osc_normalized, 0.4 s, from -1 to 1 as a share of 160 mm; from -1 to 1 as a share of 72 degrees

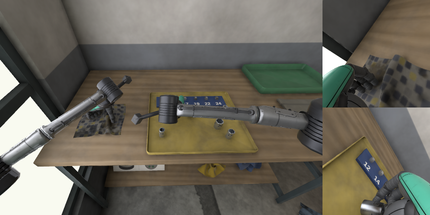R 519 -62 49, 15 -32 -94, 99 10 12, 10, tips 16 31 124, 16 67 125, 6 45 62, -10 41 57, -22 41 52. L 555 237 15, 0 1 -100, -50 -87 -1, 72, tips 15 -3 125, 21 -90 125, 4 -90 125, -12 -91 122, -28 -92 108. Base. Head -1 39. Camera 126 -2 488, 71 -1 -70, -1 -100 0

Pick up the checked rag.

[-0.004, 0.011, -0.021, -0.280, 0.018, 0.093, 1.00, 0.000, 0.000, 0.000, 0.000, 0.000, 0.000, 0.000, 0.000, 0.000, 0.002, 0.011, -0.005, -0.003, 0.008, -0.007, 0.000, 0.000, 0.000, 0.000, 0.000, 0.000, -0.54, 0.000, 0.000, 0.000, 0.000, 0.000, 0.000, -0.003, -0.008, 0.000, 0.000, 0.000, 0.000, 0.000, 0.000, 0.000, 0.000, 0.000, 0.000, 0.000, 0.000]
